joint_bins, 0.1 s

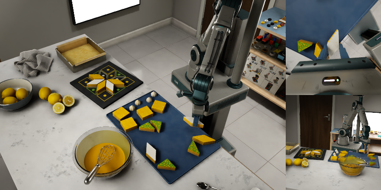R joints -78 20 -35 119 16 45 73, 336 315 65, 1 0 -100, -63 -78 -1, 37. Torso joints 510. Base. Camera 975 954 1004, -36 -65 -67, -87 49 1

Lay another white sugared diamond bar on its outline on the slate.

135 121 127 134 124 127 114 80 128 128 128 128
